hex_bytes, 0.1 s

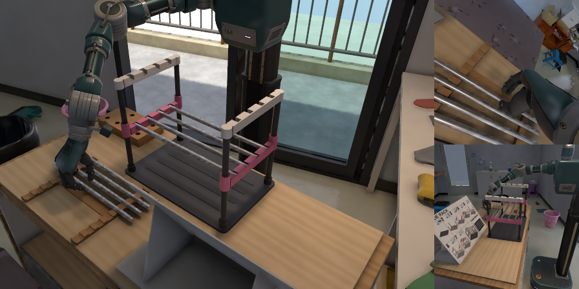R -362 691 787, 14 97 18, -61 23 -76, 19, tips 15 30 125, 23 63 125, 6 64 125, -10 40 66, -22 39 60. Base. Camera 1536, 1 58 82, 100 -2 0

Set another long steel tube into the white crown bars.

8058108187E780A7FCCDD800800800800800800800800800800800800800800800800800800
